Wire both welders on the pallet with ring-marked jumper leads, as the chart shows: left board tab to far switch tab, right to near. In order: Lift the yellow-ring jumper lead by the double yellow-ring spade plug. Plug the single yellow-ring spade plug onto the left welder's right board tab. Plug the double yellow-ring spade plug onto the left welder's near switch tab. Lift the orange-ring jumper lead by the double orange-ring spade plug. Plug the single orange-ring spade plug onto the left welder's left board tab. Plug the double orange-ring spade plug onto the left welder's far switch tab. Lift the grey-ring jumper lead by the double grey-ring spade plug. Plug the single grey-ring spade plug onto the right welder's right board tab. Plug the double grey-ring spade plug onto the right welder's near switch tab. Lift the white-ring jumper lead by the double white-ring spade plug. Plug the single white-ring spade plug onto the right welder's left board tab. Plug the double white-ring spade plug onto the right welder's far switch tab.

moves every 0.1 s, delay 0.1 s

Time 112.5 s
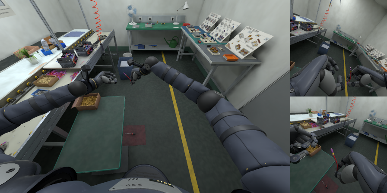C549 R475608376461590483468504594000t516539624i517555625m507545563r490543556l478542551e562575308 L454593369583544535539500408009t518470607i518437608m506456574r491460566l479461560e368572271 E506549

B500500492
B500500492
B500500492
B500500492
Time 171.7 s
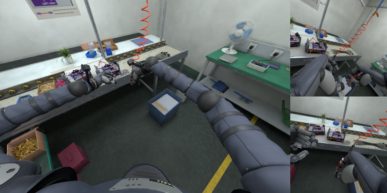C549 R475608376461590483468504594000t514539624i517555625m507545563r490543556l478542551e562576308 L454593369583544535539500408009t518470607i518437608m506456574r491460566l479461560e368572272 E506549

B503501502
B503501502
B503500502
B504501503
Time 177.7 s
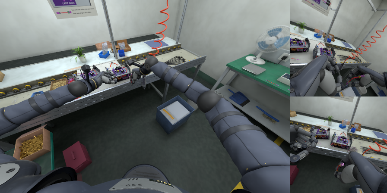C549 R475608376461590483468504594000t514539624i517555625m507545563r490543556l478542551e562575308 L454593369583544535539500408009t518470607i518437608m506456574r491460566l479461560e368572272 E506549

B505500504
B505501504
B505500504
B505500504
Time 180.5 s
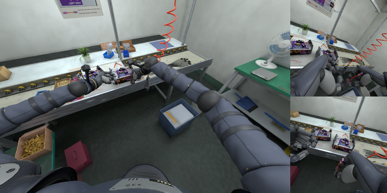C549 R475608376461590483468504594000t514539624i517555625m507545563r490543556l478542551e562576308 L454593369583544535539500408009t518470607i518437608m506456574r491460566l479461560e368572272 E506549

B504500503
B504501503
B504500503
B504500503
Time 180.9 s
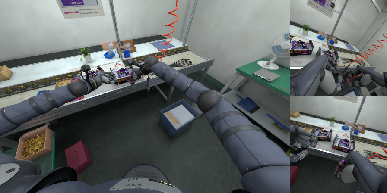C549 R475608376461590483468504594000t514539624i517555625m507545563r490543556l478542551e562576308 L454593369583544535539500408009t518470607i518437608m506456574r491460566l479461560e368572272 E506549

B505501503
B505501503
B505500503
B505501504
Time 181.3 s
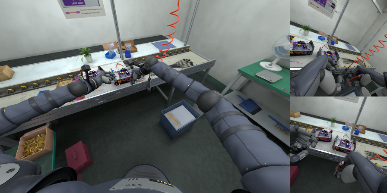C549 R475608376461590483468504594000t514539624i517555625m507545563r490543556l478542551e562575308 L454593369583544535539500408009t518470607i518437608m506456574r491460566l479461560e368572272 E506549

B505501504
B505501504
B505501504
B505501504
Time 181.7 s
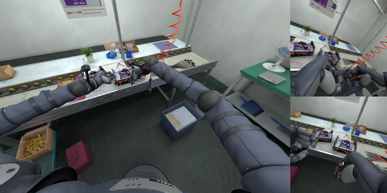C549 R475608376461590483468504594000t514539624i517555625m507545563r490543556l478542551e562576308 L454593369583544535539500408009t518470607i518437608m506456574r491460566l479461560e368572272 E506549

B506500503
B506500503
B505500504
B505501504
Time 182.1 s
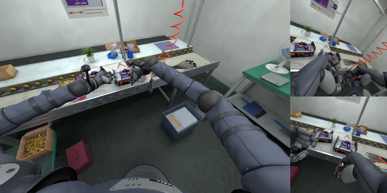C549 R475608376461590483468504594000t514539624i517555625m507545563r490543556l478542551e562575308 L454593369583544535539500408009t518470607i518437608m506456574r491460566l479461560e368572272 E506549

B505501504
B505500504
B505500504
B505500504
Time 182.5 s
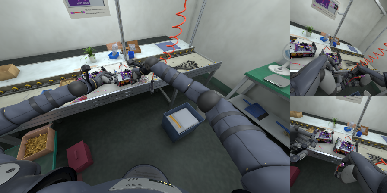C549 R475608376461590483468504594000t514539624i517555625m507545563r490543556l478542551e562576308 L454593369583544535539500408009t518470607i518437608m506456574r491460566l479461560e368572272 E506549

B504500503
B504500503
B504500503
B503500503
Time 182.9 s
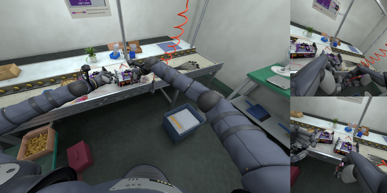C549 R475608376461590483468504594000t514539624i517555625m507545563r490543556l478542551e562576308 L454593369583544535539500408009t518470607i518437608m506456574r491460566l479461560e368572272 E506549

B503500503
B503500503
B503500502
B502500502
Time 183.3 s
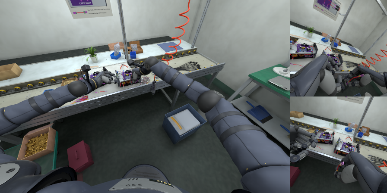C549 R475608376461590483468504594000t514539624i517555625m507545563r490543556l478542551e562576308 L454593369583544535539500408009t518470607i518437608m506456574r491460566l479461560e368572272 E506549

B502500501
B502500501
hold
hold
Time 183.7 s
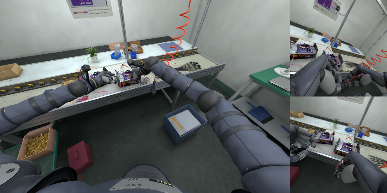C549 R475608376461590483468504594000t514539624i517555625m507545563r490543556l478542551e562576308 L454593369583544535539500408009t518470607i518437608m506456574r491460566l479461560e368572272 E506549

hold
B500500501
B501500502
B502500502
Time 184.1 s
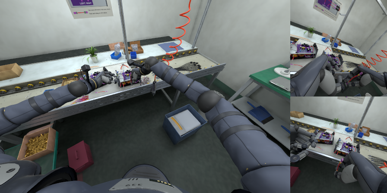C549 R475608376461590483468504594000t514539624i517555625m507545563r490543556l478542551e562576308 L454593369583544535539500408009t518470607i518437608m506456574r491460566l479461560e368572272 E506549

B503500502
B504500503
B505501504
B506501504
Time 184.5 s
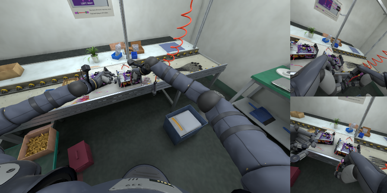C549 R475608376461590483468504594000t514539624i517555625m507545563r490543556l478542551e562576308 L454593369583544535539500408009t518470607i518437608m506456574r491460566l479461560e368572272 E506549

B507501504
B507501504
B508501505
B509501506
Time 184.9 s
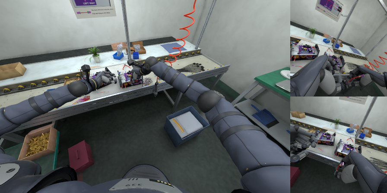C549 R475608376461590483468504594000t514539624i517555625m507545563r490543556l478542551e562576307 L454593369583544535539500408009t518470607i518437608m506456574r491460566l479461560e368572272 E506549

B510501507
B510501507
B511501507
B512501507
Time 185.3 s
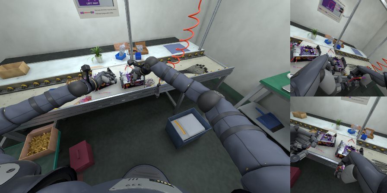C549 R475608376461590483468504594000t514539624i517555625m507545563r490543556l478542551e563576307 L454593369583544535539500408009t518470607i518437608m506456574r491460566l479461560e368572272 E506549

B513500508
B513500509
B514501510
B514501511
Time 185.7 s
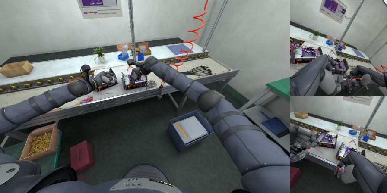C549 R475608376461590483468504594000t514539624i517555625m507545563r490543556l478542551e563575307 L454593369583544535539500408009t518470607i518437608m506456574r491460566l479461560e368572272 E506549

B515500509
B515500509
B516500511
B516500512
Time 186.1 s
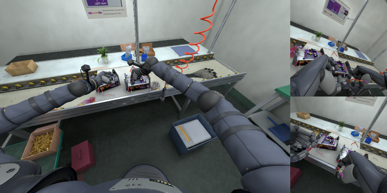C549 R475608376461590483468504594000t514539624i517555625m507545563r490543556l478542551e563575307 L454593369583544535539500408009t518470607i518437608m506456574r491460566l479461560e368572272 E506549

B517500511
B517500511
B517500511
B517500512
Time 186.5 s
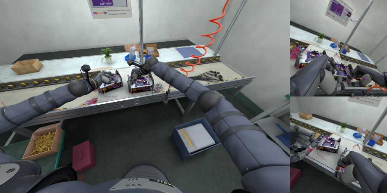C549 R475608376461590483468504594000t514539624i517555625m507545563r490543556l478542551e562576308 L454593369583544535539500408009t518470607i518437608m506456574r491460566l479461560e368572272 E506549

B517500513
B517500513
B517500512
B517500513
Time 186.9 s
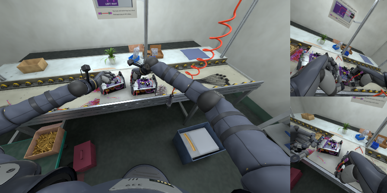C549 R475608376461590483468504594000t514539624i517555625m507545563r490543556l478542551e563576307 L454593369583544535539500408009t518470607i518437608m506456574r491460566l479461560e368572272 E506549

B517500513
B517500513
B517500513
B517500513
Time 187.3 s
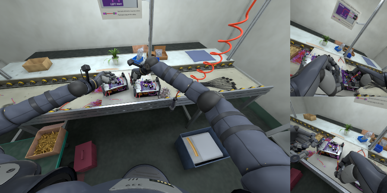C549 R475608376461590483468504594000t514539624i517555625m507545563r490543556l478542551e563575307 L454593369583544535539500408009t518470607i518437608m506456574r491460566l479461560e368572272 E506549

B517500513
B516500513
B516500513
B516500512
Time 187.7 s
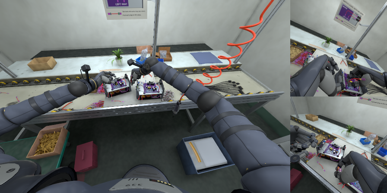C549 R475608376461590483468504594000t514539624i517555625m507545563r490543556l478542551e563575307 L454593369583544535539500408009t518470607i518437608m506456574r491460566l479461560e368572271 E506549

B515500512
B514500512
B514500512
B514500511
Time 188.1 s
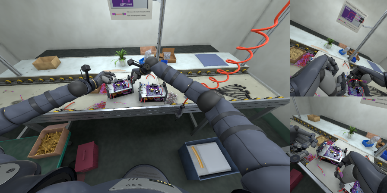C549 R475608376461590483468504594000t514539624i517555625m507545563r490543556l478542551e563575307 L454593369583544535539500408009t518470607i518437608m506456574r491460566l479461560e368572272 E506549

B513500510
B512500509
B511500509
B511500509
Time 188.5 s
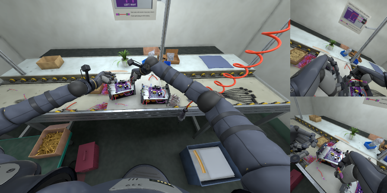C549 R475608376461590483468504594000t514539624i517555625m507545563r490543556l478542551e562575307 L454593369583544535539500408009t518470607i518437608m506456574r491460566l479461560e368572272 E506549

B510500509
B509500508
B508500507
B508500506
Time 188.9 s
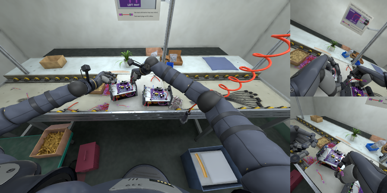C549 R475608376461590483468504594000t514539624i517555625m507545563r490543556l478542551e562576307 L454593369583544535539500408009t518470607i518437608m506456574r491460566l479461560e368572272 E506549

B507500505
B506500505
B505500504
B504500503
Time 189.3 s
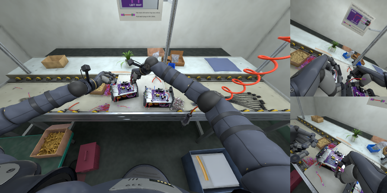C549 R475608376461590483468504594000t514539624i517555625m507545563r490543556l478542551e562576308 L454593369583544535539500408009t518470607i518437608m506456574r491460566l479461560e368572272 E506549

B503500503
hold
B501500501
hold
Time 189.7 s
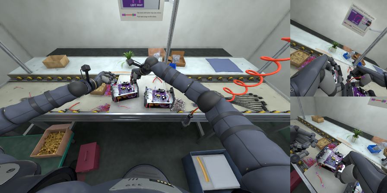C549 R475608376461590483468504594000t514539624i517555625m507545563r490543556l478542551e562575308 L454593369583544535539500408009t518470607i518437608m506456574r491460566l479461560e368572272 E506549

hold
hold
hold
hold
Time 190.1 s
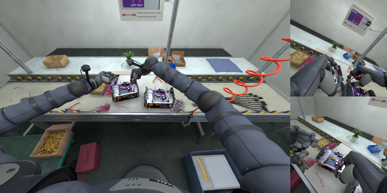C549 R475608376461590483468504594000t514539624i517555625m507545563r490543556l478542551e562576308 L454593369583544535539500408009t518470607i518437608m506456574r491460566l479461560e368572272 E506549

hold
hold
hold
hold
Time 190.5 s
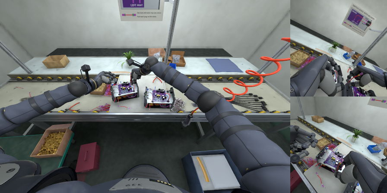C549 R475608376461590483468504594000t514539624i517555625m507545563r490543556l478542551e562576308 L454593369583544535539500408009t518470607i518437608m506456574r491460566l479461560e368572272 E506549

hold
hold
hold
hold
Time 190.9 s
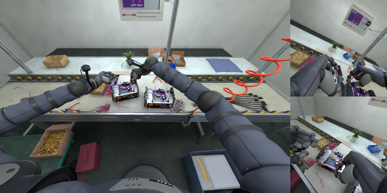C549 R475608376461590483468504594000t514539624i517555625m507545563r490543556l478542551e562576308 L454593369583544535539500408009t518470607i518437608m506456574r491460566l479461560e368572272 E506549

hold
B504500501
B513500503
B523500506
